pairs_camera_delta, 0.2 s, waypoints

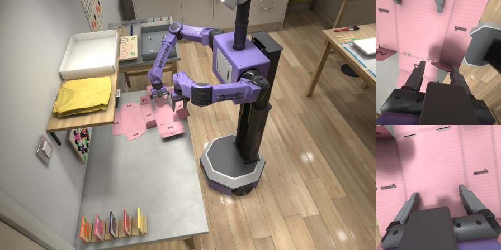R -168 -126 1648, 18 90 40, -95 26 -16, 93. L -54 -105 1526, -7 70 71, 95 -18 27, 60. Base. Camera 1150, -6 -67 -74

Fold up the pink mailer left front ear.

R: position x=+1 y=+7 z=+7 rotation rx=-0.1 ry=-0.1 rz=-0.3 grip=+1 | L: position x=+28 y=-20 z=+83 rotation rx=-0.2 ry=-0.5 rz=+0.9 grip=-4 | base forward=+0 left=+0 turn_left=+0.0
